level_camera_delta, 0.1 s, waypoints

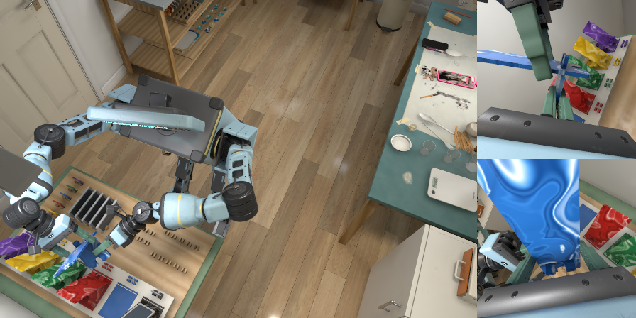R -513 1090 328, 53 82 -23, -80 39 -46, 81. L -470 1127 330, -80 38 -47, -3 74 67, 5. Base. Camera 1417, -1 86 51, 100 1 0

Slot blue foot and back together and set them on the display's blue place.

R500502499499500500490 L497495504500501501495 B500500500
